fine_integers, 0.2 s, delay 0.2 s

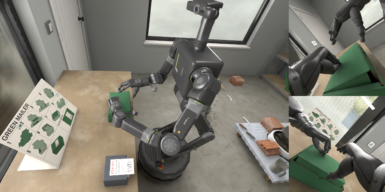R 388 -26 945, 52 3 -85, 85 7 52, 95, tips 17 -6 124, 21 103 125, 4 104 126, -13 104 122, -28 103 103. L 461 21 895, 13 -63 -77, -15 75 -64, 0, tips 13 -46 122, 22 -50 126, 4 -50 126, -13 -48 122, -27 -49 109. Base. Camera 405 765 1624, -13 -74 -66, -99 10 9
38773,-2624,94511,18375,19877,5449,9491,1698,-632,12410,2088,10333,12502,397,10386,12561,-1253,10409,12178,-2793,10297,10304,46136,2079,89452,-2925,28713,-10470,0,1299,-4584,12247,2210,-5033,12570,369,-5042,12623,-1268,-4764,12156,-2710,-4950,10931,0,0,0

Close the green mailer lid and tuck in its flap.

37874,-5637,95298,15604,23147,5170,9600,1498,-932,12410,2082,10346,12528,398,10318,12561,-1250,10425,12174,-2802,10232,10284,45500,1964,88243,-2924,28711,-10491,20,1585,-5268,12002,1993,-4321,12296,450,-4798,12406,-1269,-5107,12162,-2718,-5306,10934,-7,-16,1
